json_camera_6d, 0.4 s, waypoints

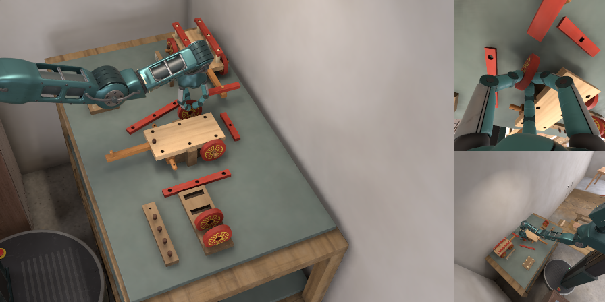R -113 -147 1624, -4 70 71, 43 65 -63, 13, tips 0 -20 153, 11 6 150, -10 6 150. Base. Camera 2040, 7 -65 -76
{"arm": {"position": [-0.113, -0.147, 1.624], "rotation": [0.904, -0.279, 0.323, 0.426, 0.653, -0.626], "gripper": 0.013, "thumb": [0.000, -0.020, 0.153], "index": [0.011, 0.006, 0.150], "middle": [-0.010, 0.006, 0.150]}, "base": [0.000, 0.000, 0.000]}

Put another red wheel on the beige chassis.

{"arm": {"position": [-0.112, -0.145, 1.623], "rotation": [0.904, -0.281, 0.321, 0.424, 0.673, -0.606], "gripper": 0.000, "thumb": [0.000, -0.005, 0.146], "index": [0.011, -0.002, 0.149], "middle": [-0.008, -0.003, 0.148]}, "base": [0.000, 0.000, 0.000]}
